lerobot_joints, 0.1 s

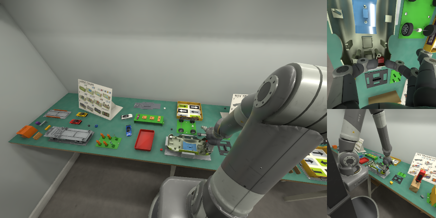R joints 25 13 3 142 22 13 -46, 436 -123 87, 27 -1 -96, 96 -6 27, 16, tips 0 -21 158, 30 101 174, 0 18 160, -30 101 173. Torso joints 739. Base. Camera 21 162 811, 70 5 -71, 8 -100 0
{"j1.pos": 25.1, "j2.pos": 12.6, "j3.pos": 3.3, "j4.pos": 142.5, "j5.pos": 22.0, "j6.pos": 13.0, "j7.pos": -45.7, "grip.pos": 10, "thumb_x.pos": 0.0, "thumb_y.pos": -20.7, "thumb_z.pos": 157.6, "index_x.pos": 30.3, "index_y.pos": 100.6, "index_z.pos": 173.6, "middle_x.pos": 0.0, "middle_y.pos": 18.3, "middle_z.pos": 160.4, "ring_x.pos": -30.3, "ring_y.pos": 100.7, "ring_z.pos": 173.4, "t1.pos": 739.1, "forward.pos": 0.0, "left.pos": 0.0, "turn_left.pos": 0.0}

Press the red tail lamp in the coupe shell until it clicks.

{"j1.pos": 14.5, "j2.pos": 13.9, "j3.pos": -5.9, "j4.pos": 137.1, "j5.pos": 9.5, "j6.pos": 22.5, "j7.pos": -36.2, "grip.pos": 24, "thumb_x.pos": 0.0, "thumb_y.pos": -31.9, "thumb_z.pos": 158.6, "index_x.pos": 30.3, "index_y.pos": 114.6, "index_z.pos": 165.1, "middle_x.pos": 0.0, "middle_y.pos": 29.1, "middle_z.pos": 160.4, "ring_x.pos": -30.3, "ring_y.pos": 115.9, "ring_z.pos": 164.4, "t1.pos": 739.1, "forward.pos": 0.1, "left.pos": 0.0, "turn_left.pos": 0.0}
